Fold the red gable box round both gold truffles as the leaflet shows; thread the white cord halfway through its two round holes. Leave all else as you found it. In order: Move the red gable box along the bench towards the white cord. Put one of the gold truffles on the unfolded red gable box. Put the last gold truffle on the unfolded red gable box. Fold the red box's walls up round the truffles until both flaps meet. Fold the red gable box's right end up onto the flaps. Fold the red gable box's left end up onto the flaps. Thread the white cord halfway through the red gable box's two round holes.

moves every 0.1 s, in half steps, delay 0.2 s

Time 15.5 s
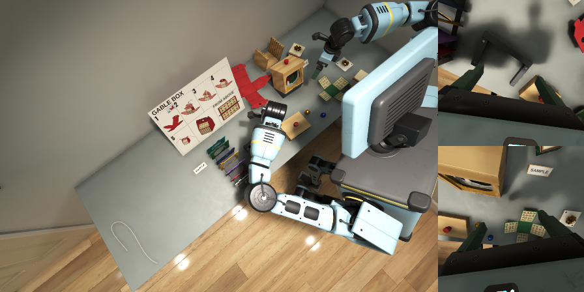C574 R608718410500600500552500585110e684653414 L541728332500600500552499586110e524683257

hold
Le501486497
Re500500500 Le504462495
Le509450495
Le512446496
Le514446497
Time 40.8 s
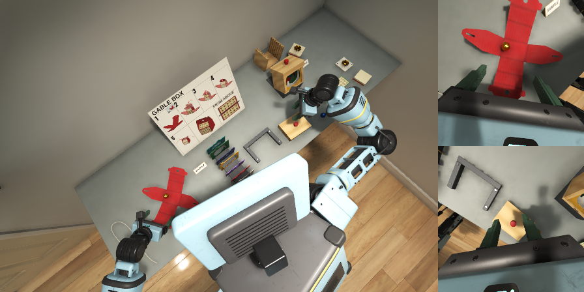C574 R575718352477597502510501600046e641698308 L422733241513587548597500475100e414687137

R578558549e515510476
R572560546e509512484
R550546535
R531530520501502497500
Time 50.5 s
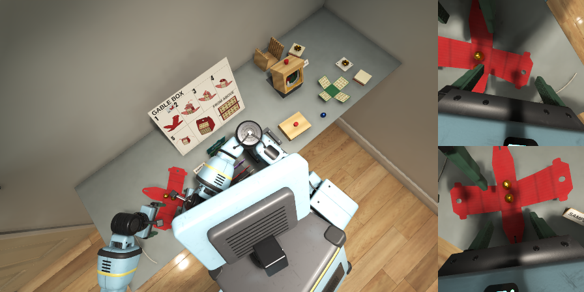C574 R446738256453588512523500597078e515680312 L421734237520598504475509404109e411685157

hold
hold
hold
hold
R499500498
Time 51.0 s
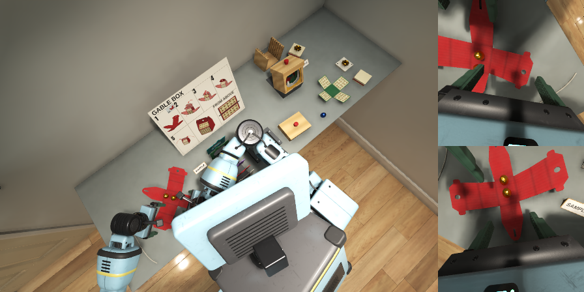C574 R449738255452587513527500596078e516680313 L421734237520598504475509404109e411684157

R499502498
hold
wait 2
R494514501
R488532504500500500497
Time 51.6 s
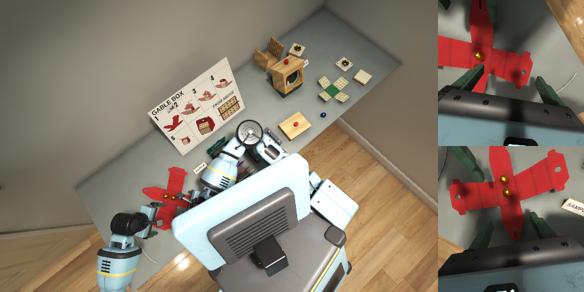C574 R449738255452587513527500596078e516680312 L421734237520598504475509404109e411684157

R482546505
R480550506500500500497
R483546507
R487532505500500500497
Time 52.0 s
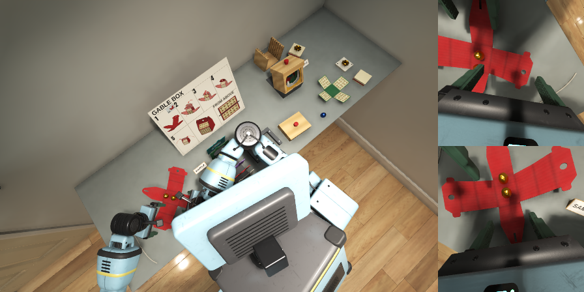C574 R447744255452587513527500596075e514684312 L421734237520598504475509404109e411684157

R494518501
hold
hold
R500498500500500500497
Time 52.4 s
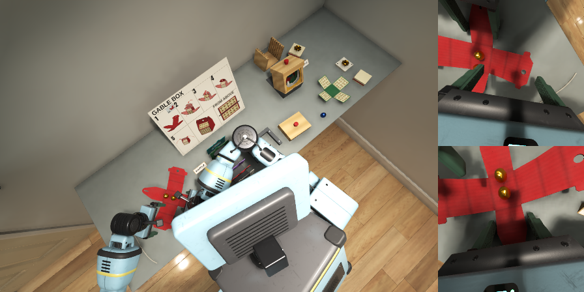C574 R444751257452587513527500596069e513689311 L421734237520598504475509404109e411684157

hold
R500500500500500500497
hold
R500500500500500500497
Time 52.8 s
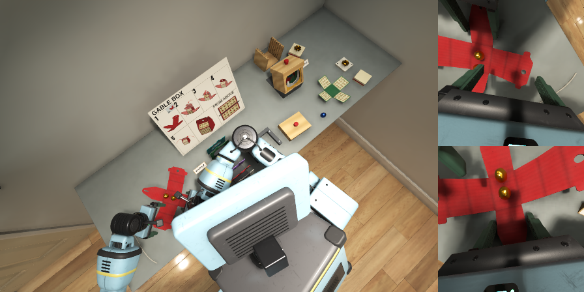C574 R444751256452587513527500596066e513689311 L421734237520598504475509404109e411684157

hold
R500500500500500500497
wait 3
L498538496
L497572495500502500500
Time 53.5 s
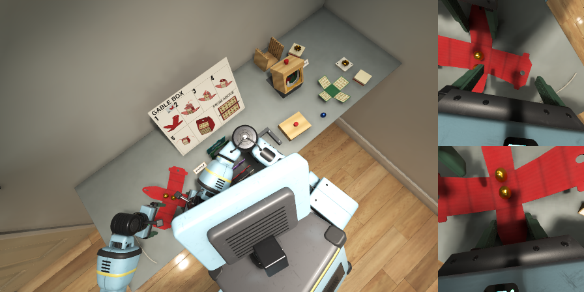C574 R444751256452587513527500596059e513689311 L421734237520598504475509404109e411684157

L500572500
L503544514501502502500
L509502529
L511464542e501476540
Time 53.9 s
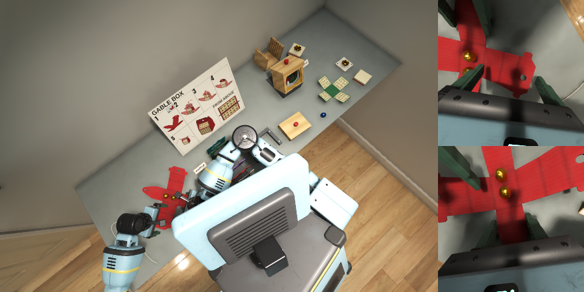C574 R444751256452587513527500596059e513689311 L421746236520598504474509404109e410689157

L513438554
L518430568500500500500
L521436579498500501500
L523448587496500502500
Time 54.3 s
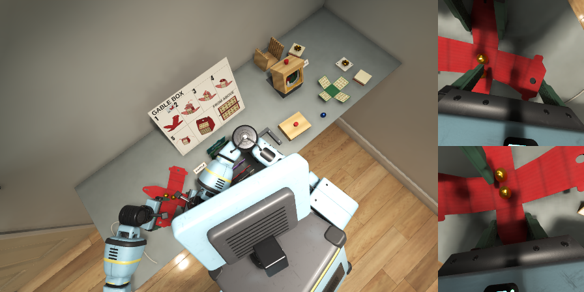C574 R444751257452587514527499596059e513689311 L423740245520598504474509404109e411686165

L525470595494500501500e530478608
L525490602492500502500e541484616
L524508596492500502500e546496609
L521514582492500502500
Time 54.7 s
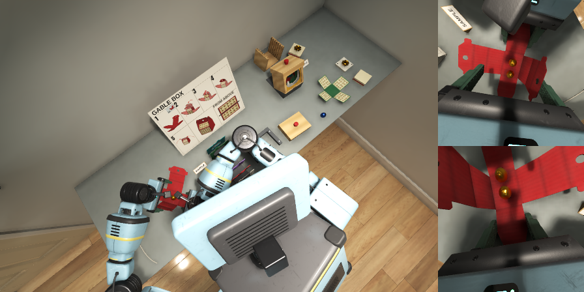C574 R444751256452587514527500596059e513689311 L428729264519598500474506404109e415681186

L514480552490500503500
L507446526488500504500
L505474522485500506500
L506534528481500508500
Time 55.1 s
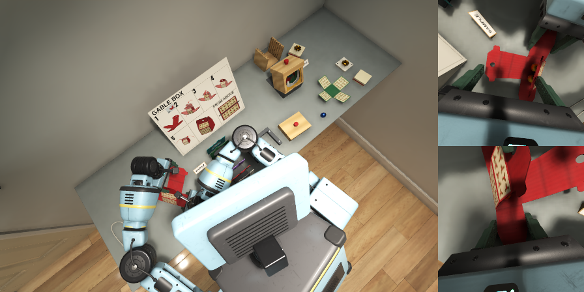C574 R444751256452587513527500596059e513689311 L433729281518598493473498404109e426680207

L506588524487500505500
L501610511e505552513
L495598491e485542490
L494560476e474522477
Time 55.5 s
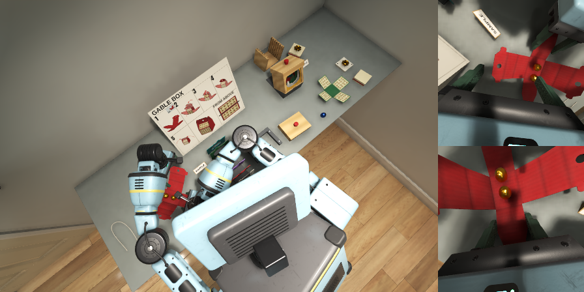C574 R444751257452587513527500596059e513689311 L435733286514597482474486405109e435683219

L491506466500500500500
L489460458498500501500
L486434448496500502500
L483428434494500501500
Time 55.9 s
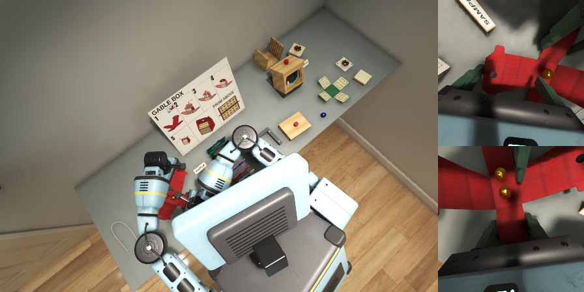C574 R444751256452587513527500596059e513689311 L433747282514597481474485405109e430688215

L479432423491500500500
L477444415491500500500e468464431
L476464408492500502500e469468424
L476482404
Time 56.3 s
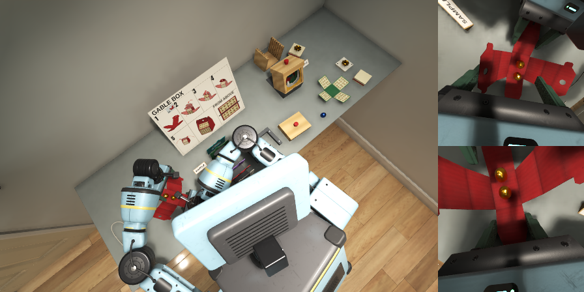C574 R444751256452587513526500596059e513689311 L430733270513597479474483405109e423680203

L477504410504500498500
L480520424517500493500
L488538452549500485500
L495542482571500480500e481554352
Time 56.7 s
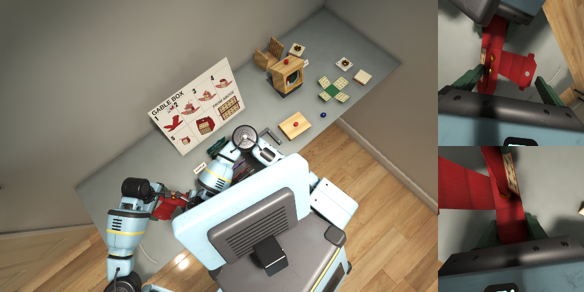C574 R444751256452587513526500596059e513689311 L424727248512596477474480405109e415676184

L504516520
L513488554504500500479
L520476573482500505500
L517476566476500506466
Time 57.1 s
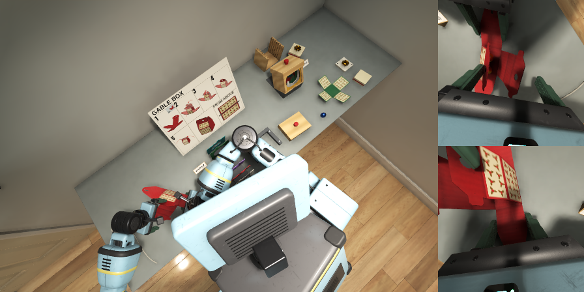C574 R444751256452587514526499596059e513689311 L422734243522597512474517405109e411685160

L513484550480500506500
L511492537488500504470
L506498524e511490533
L503502514498500501490
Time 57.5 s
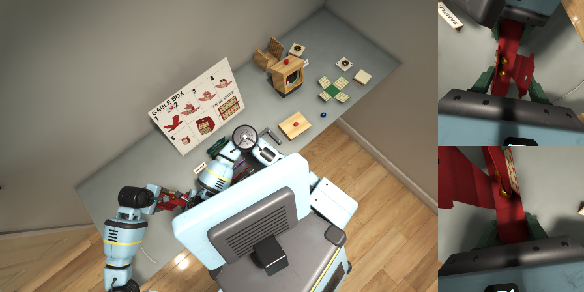C574 R444751256452587514527500596059e513689311 L426729257518598498473503404066e414680181

L502502508500500500490
L500504504500500500490
L501504502500500500490
L500502500500500500490
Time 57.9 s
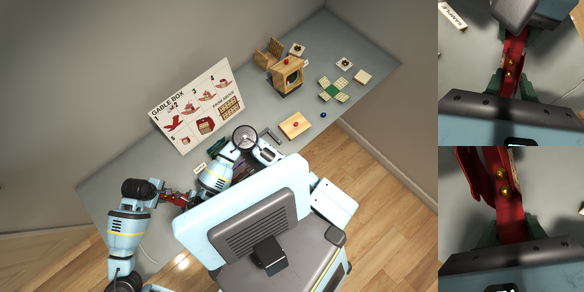C574 R444751256452587513527500596059e513689311 L427729261517598495473500404035e416679186

L500502500500500500475
hold
L500504500
L500506500
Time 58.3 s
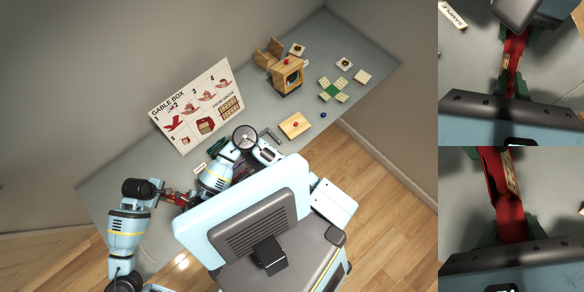C574 R444751256452587513527500596059e513689311 L427730261517598495473500404009e416679186

L500510500
L500512500
hold
hold
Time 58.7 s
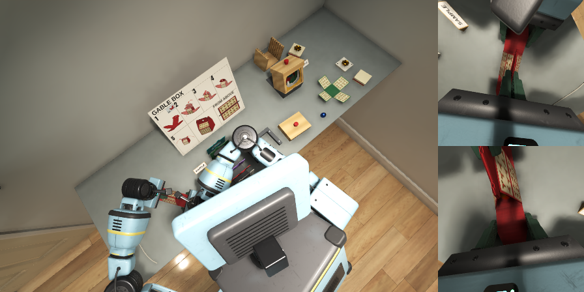C574 R444751256452587514527500596059e513689311 L427730261518598495473500404003e415680186

hold
L500512500492500502500
L500512500482500505500
L500510500472500508500
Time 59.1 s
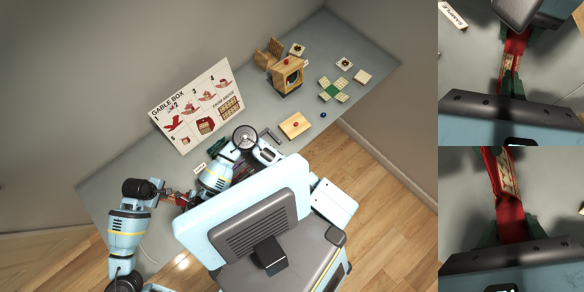C574 R444751256452587514527500596059e513689311 L428730261518598495474500404003e415680186

L501508502466500509500
L501506502464500510500e535488565
L500506500469500510500
L499506498480500506500e522490533
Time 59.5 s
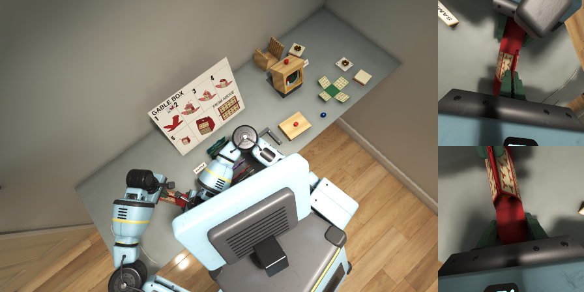C574 R444751256452587514527500596059e513689311 L428730261513597478474481405003e420678196

L497508495
L496510493509500500500e490490476
Re500496500 L496510493522500495500
L497510490532500492500
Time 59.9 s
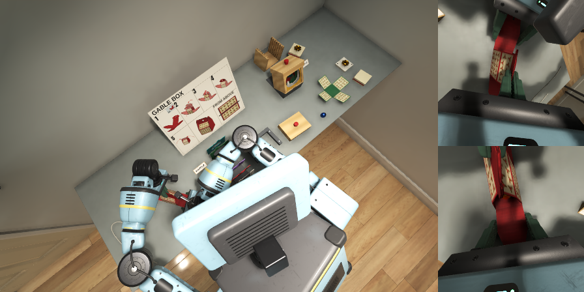C574 R444751256452587514527500596059e513689311 L428730261509592463475466409003e425676204

L496508493536500492500
L498508496532500492500
L498506501524500494500
L500506504514500497500
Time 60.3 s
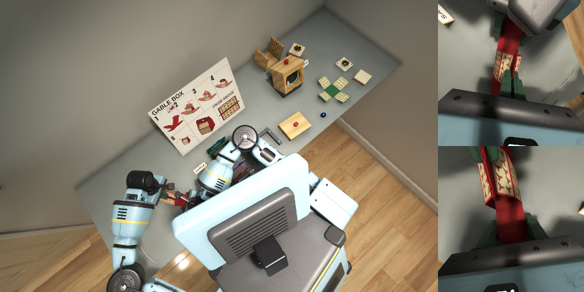C574 R444751256452587514527500596059e513688311 L427731260514597483474487404003e418676192

L501506506508500498500
L501506506
hold
hold
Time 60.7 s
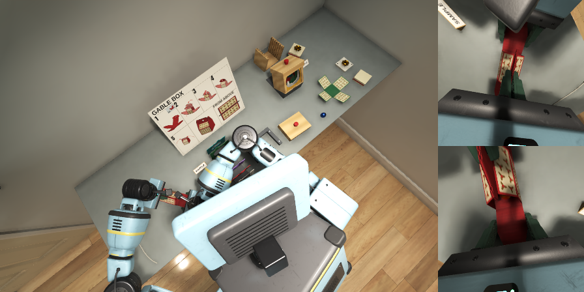C574 R444751256452587514527500596059e513688311 L427731260518598495474500404003e416677186

hold
R500500500500500500515 L499512498
R502500499500500500514 L499516498
R516500496
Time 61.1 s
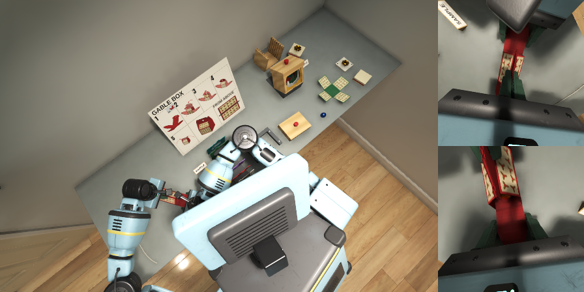C574 R444751256452587514527500596059e513688311 L427731261518598496474500404003e416677186

R535500493501500502495
R557498488500506504500e509492509
R571500485502514508471 Le498508501
R569502484507524514500
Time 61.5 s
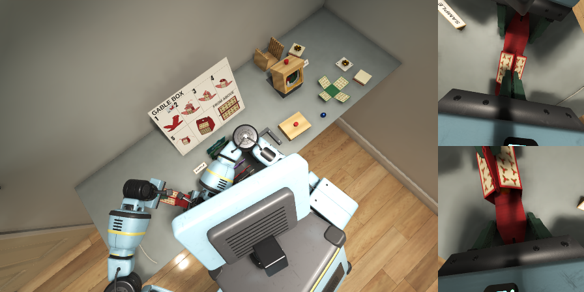C574 R448751255452587514527500596069e514688312 L427732261518598496474500404003e416678186

R560504484509532518477
R542500489507530517500
R524500494505524513482
R506502499506518511500
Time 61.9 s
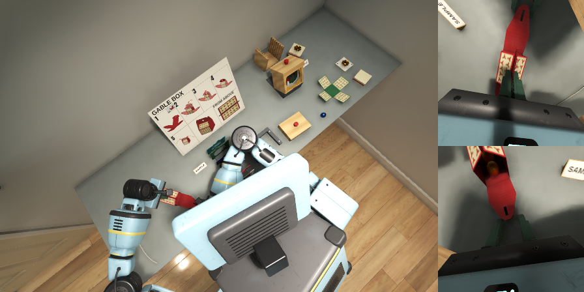C574 R461751252447582523539499592033e512688309 L427732261518598496474500404003e415679186

R492502502506516508482
R474496507504516507500
R460488510504514507500e490490485
R452472512
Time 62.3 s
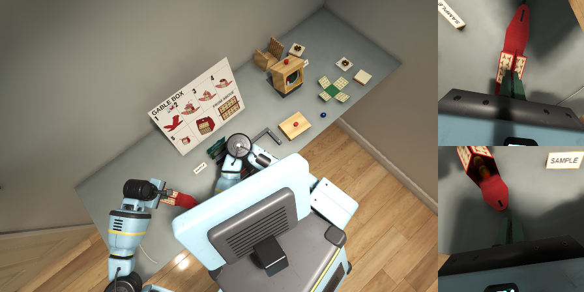C574 R465751251445574537556500583000e507691304 L427732261518598496474500404003e415679186

R447456515
R441452517500500500500
R440456516
R445474516e500480496
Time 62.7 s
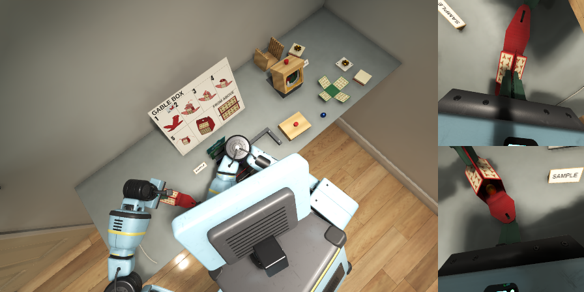C574 R455745254445572542561500579000e506687302 L427732261518598496474500404003e415679186

R456488512
R478494505
hold
hold
